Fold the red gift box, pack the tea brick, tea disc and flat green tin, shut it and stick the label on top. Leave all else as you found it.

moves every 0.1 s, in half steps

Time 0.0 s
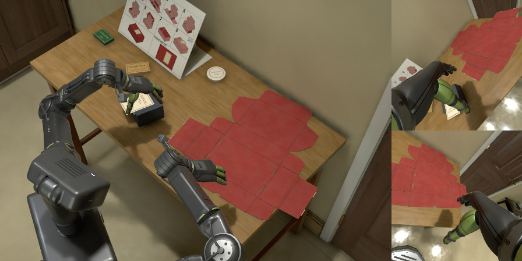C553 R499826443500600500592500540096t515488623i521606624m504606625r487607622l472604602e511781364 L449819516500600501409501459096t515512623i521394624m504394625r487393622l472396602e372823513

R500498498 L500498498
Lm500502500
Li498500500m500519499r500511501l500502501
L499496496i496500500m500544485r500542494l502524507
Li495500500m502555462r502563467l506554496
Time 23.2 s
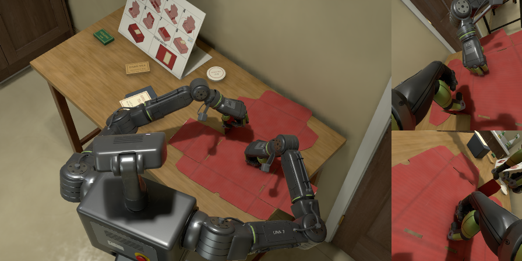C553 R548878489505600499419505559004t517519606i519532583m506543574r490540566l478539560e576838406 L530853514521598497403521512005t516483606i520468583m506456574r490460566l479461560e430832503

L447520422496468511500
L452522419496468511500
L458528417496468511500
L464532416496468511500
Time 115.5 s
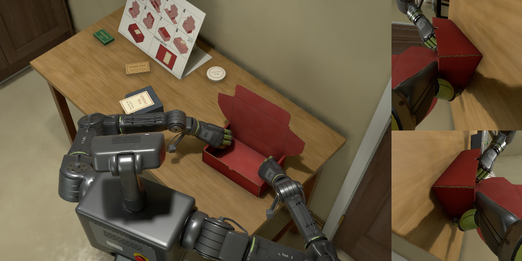C553 R564870476543573553423499563010t514536624i521560624m504562624r488564621l473567609e581822366 L517869515544572553422502563012t514466624i521440624m504438624r487436621l473433609e404838505

R505536503t502507498 L503536503t501495499
Rt503508498 Lt501494498
Rt503510497 Lt502492498
Rt504511497 Lt502491498
Rt504512496 Lt503490498
Rt505510496i500503500m500503500r500503500l500503500 L501530504t503495498i500496500m500496500r500497500l500496500
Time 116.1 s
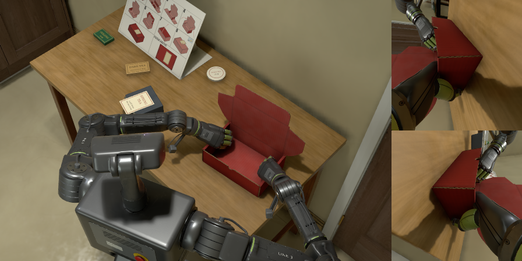C553 R564871476543574552423500563010t514536624i521560624m504562624r488564621l473567609e581822367 L517870515543573553422501562012t513466625i521440624m504438624r487436621l473433609e405838505

R507524504t504489499i500517501m500516501r500512500l500515500 L501522504t503514499i500483501m500484501r500487501l500487500
R507516504t505483499i500518501r500512501 L501514504t503518498i500483501
R507506504t503479499i500514501m500512501r500512500 L501504506t503520498i500487501m500489501r500488501l499490500
R509496502t499486500 L499494506t500511501i500494501m500496501
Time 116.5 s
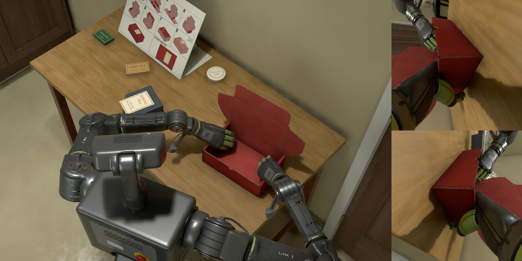C553 R564871477543574552423500563036t518525623i521575625m504577625r488575622l473580609e581822367 L517870515543573553422501563040t516479623i521425625m504423625r487425622l473421609e404838505

R507488503t497493501r500504500 L501486504t499504501
R504480499i500501500 L498478500m500499500
R494460493502498500500 L492460492500500500500
R486444485497500505500 L484446485495500505500e497464513
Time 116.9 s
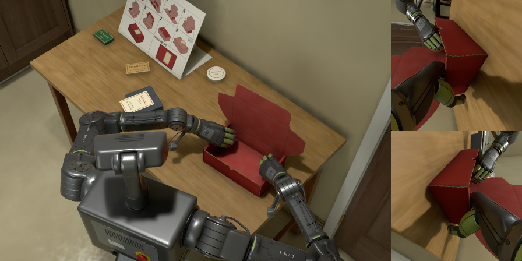C553 R565868477544572553422501563050t516514624i521579625m504579625r488580622l473582609e582819365 L517866515544572554422500563051t516486624i521421626m504421625r487420622l472418609e404836506

R481438482493500506500 L484440483493500506500
R483440481493500506500 L484440483491500506500
R484442483493500506500 L483442481491500506500
R486444483491498506500 L486444483493500506500
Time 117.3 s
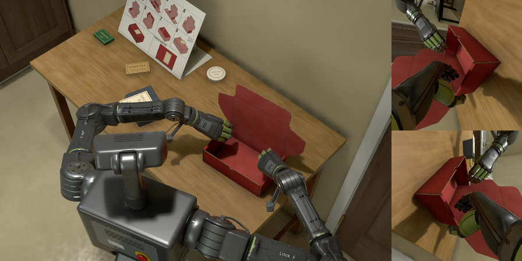C553 R561853472540577549423500563050t515514624i521579625m504579625r488580622l473582609e582813363 L513852511540577550422500563051t516486624i521421626m504421625r487420622l472418609e404828508

R489464490 L491464490495500505500
hold
hold
hold
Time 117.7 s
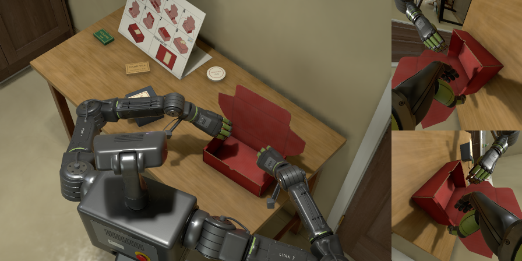C553 R560849471539579548422500563050t515514624i521579625m504579625r488580622l473582609e582812363 L513848510538579548422500563051t516486624i521421626m504421625r487420622l472418609e404825509

R498498499
L496498499
B500502497
B501506487
B503513474
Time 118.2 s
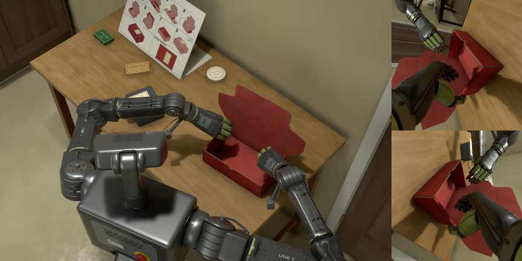C553 R560849470539579548423500563050t515514624i521579625m504579625r488580622l473582609e580812362 L513848510538579548422500563051t516486624i521421626m504421625r487420622l472418609e405825510

B505519461
B507525449
B508529440
B509533433
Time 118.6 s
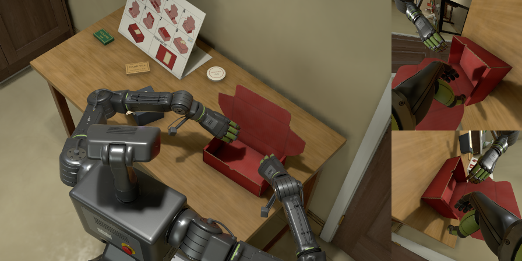C553 R561849460546579541433500574050t515514624i521579625m504579625r488580622l473582609e566812350 L520848506545579541433500574051t516486624i521421626m504421625r487420622l472418609e413825523

B511535428
B511535426
B511535427
B510534430
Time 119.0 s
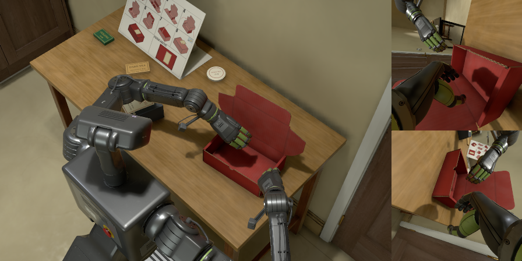C553 R561849446554579530451500587050t515514624i521579625m504579625r488580622l473582609e540812338 L531848500553579530451500587051t516486624i521421626m504421625r487420622l472418609e430825540

B509531436
B508526445
B506521455
B504516467
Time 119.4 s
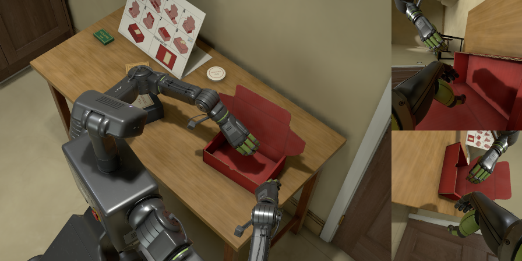C553 R558849435558579520467500594050t515514624i521579625m504579625r488580622l473582609e519812332 L538848494558579520467500594051t516486624i521421626m504421625r487420622l472418609e446825550

B502510480
hold
hold
hold
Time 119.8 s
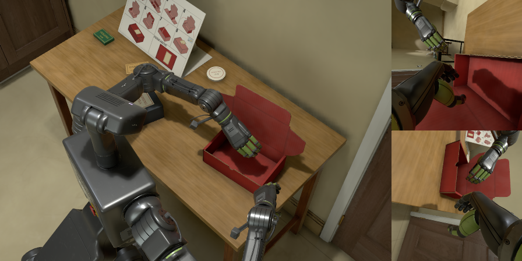C553 R557849433559579518471500596050t515514624i521579625m504579625r488580622l473582609e514812331 L539848492558579518470500596051t516486624i521421626m504421625r487420622l472418609e449825552

hold
hold
L470470523498498500500t499502500i500498499m500497500r500497500l500497500
L443444546498494499500t499514500i500486499m500485500r500485500l500488498
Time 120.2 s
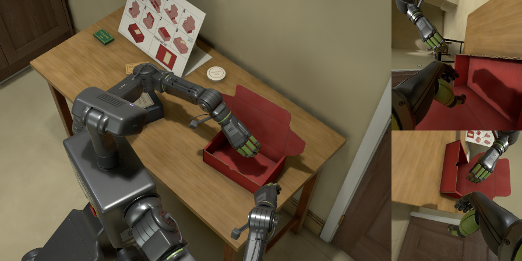C553 R557849433559579518470500596050t515514624i521579625m504579625r488580622l473582609e514812331 L538847492558579518470500596051t516486624i521421626m504421625r487420622l472418609e447824553

L430444559498490499500t500515500i500484500m500484500r500484500l500487497
L424460563496488499500t500512500
L421470566494484499500m500496500l500496499
L423476567494482499500
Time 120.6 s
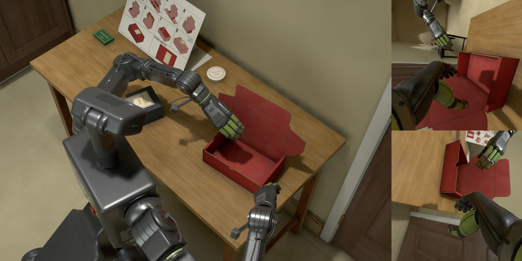C553 R557849433559579518470500596050t515514624i521579625m504579625r488580622l473582609e514812331 L523837505558579521463503593081t515501624i521405625m504405625r487404622l472405607e428820562

L424478569494478499500l500499500
L422480569492474500500
L422484569490472500500
L424486571489470498500
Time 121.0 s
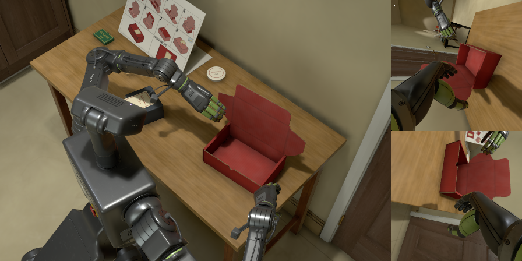C553 R557849433559579518470500596050t515514624i521579625m504579625r488580622l473582609e514812331 L504832522554580527445509583082t515502624i521404625m504405625r487404622l472403606e404816565

L428488570489468498500
L431490567489466498500
L437492564489466498500
L438494562489466498500
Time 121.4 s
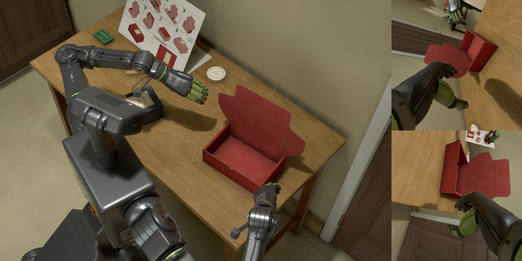C553 R557849433559579518470500596050t515514624i521579625m504579625r488580622l473582609e514812331 L488830537548581533426517565082t515502624i521404625m504405625r487404622l472403606e379808560

L442496559489466498500
L448498557489466496500
L451500554489466496500e437466457
L453500554489466498500e448478461
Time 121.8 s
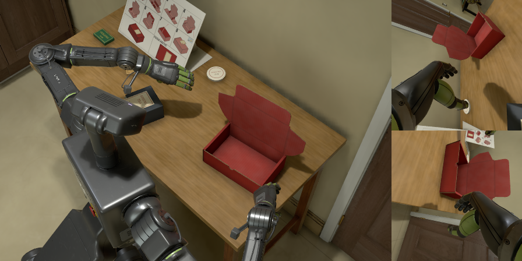C553 R557849433559579518470500596050t515514624i521579625m504579625r488580622l473582609e514812331 L476830550541583537413524543082t515502624i521404625m504405625r487404622l472403606e362799551

L455500554489466498500e452478462
L457502553487466499500
L458502551487466499500
L460504548489466498500
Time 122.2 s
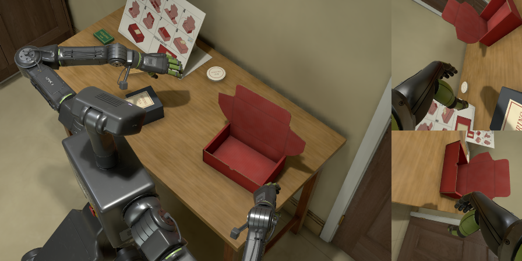C553 R556849433559579518470500596050t515514624i521579625m504579625r488580622l473582609e514812331 L466830562532586539405528516082t515502624i521404625m504405625r487404622l472403606e353795543

L462504548489466498500
L464504547489466498500
L464506547489466498500
L466506547489466498500
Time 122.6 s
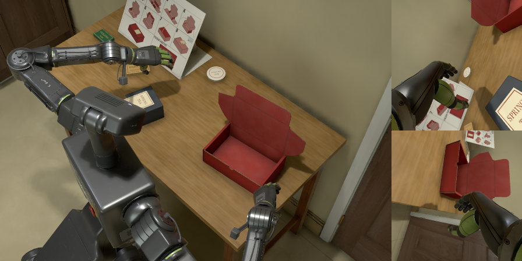C553 R556849433559579518470500596050t515514624i521579625m504579625r488580622l473582609e514812331 L457832572524589538405530489082t515502624i521404625m504405625r487404622l472403606e349792538

L468508546489466498500
L469508544489466498500
L471510544489464498500e496508499
L471512544489466498500e503512503
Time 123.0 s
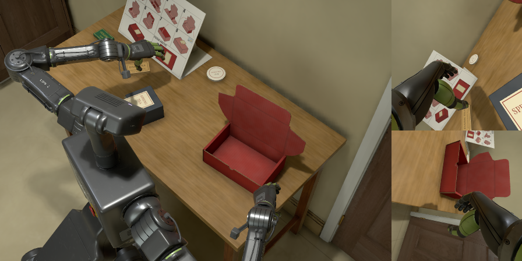C553 R556849433559579518470500596050t515514624i521579625m504579625r488580622l473582609e514812331 L450834581517592536411530465082t515502624i521404625m504405625r487404622l472403606e348792537

L473512543489466498500
L475512543489466498500
L477514542491466498500
L478516540489466498500
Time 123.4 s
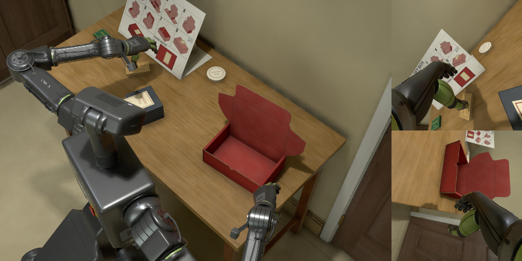C553 R556849433559579518470500596050t515514624i521579625m504579625r488580622l473582609e514812331 L443837591509595531426527438082t515502624i521404625m504405625r487404622l472403606e349794538

L478518540489466498500
L480520539489466498500
L482522537489466498500
L483524535489466498500
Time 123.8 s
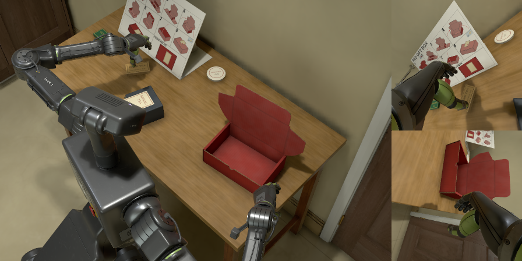C553 R556849433559579518470500596050t515514624i521579625m504579625r488580622l473582609e514812331 L438842600504597524445522419082t515502624i521404625m504405625r487404622l472403606e352796542

L483526535489466498500
L485526534489466498500
L487530532489466498500
L492534527489466498500
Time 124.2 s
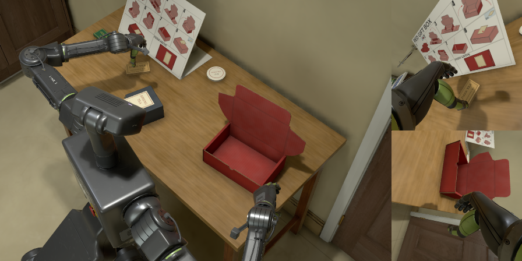C553 R556849433559579518470500596050t515514624i521579625m504579625r488580622l473582609e514812331 L435848607500599516469515406082t515502624i521404625m504405625r487404622l472403606e356798546

L493534524489466498500
L493534522489466498500
L494538518491468498500
L496540511491468498500
